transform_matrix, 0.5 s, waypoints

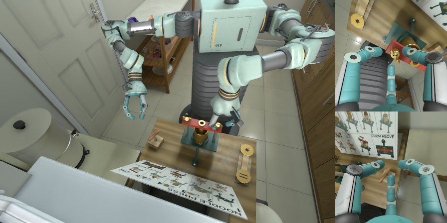R 484 -411 219, 76 9 -64, -36 -76 -53, 33, tips 0 -24 147, 21 12 146, -21 12 146. L 527 -78 245, 0 0 -100, 72 -69 0, 44, tips 0 33 146, 26 -14 146, -25 -14 146. Base. Camera 904 -208 774, -62 -11 -77, -7 99 -8
right matrix: 0.538 -0.364 0.760 0.484 -0.640 -0.764 0.087 -0.411 0.549 -0.533 -0.644 0.219; gripper: 0.033; thumb: 0.000 -0.024 0.147; index: 0.021 0.012 0.146; middle: -0.021 0.012 0.146
left matrix: 0.694 0.720 -0.005 0.527 0.720 -0.694 -0.004 -0.078 -0.006 -0.001 -1.000 0.245; gripper: 0.044; thumb: 0.000 0.033 0.146; index: 0.026 -0.014 0.146; middle: -0.025 -0.014 0.146
base: 0.000 0.000 0.000

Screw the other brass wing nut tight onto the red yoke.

right matrix: 0.538 -0.364 0.760 0.484 -0.640 -0.764 0.087 -0.412 0.549 -0.533 -0.644 0.219; gripper: 0.032
left matrix: 0.620 0.785 -0.003 0.493 0.785 -0.620 -0.001 -0.064 -0.003 -0.001 -1.000 0.245; gripper: 0.047; thumb: 0.000 0.031 0.147; index: 0.027 -0.015 0.146; middle: -0.027 -0.015 0.147
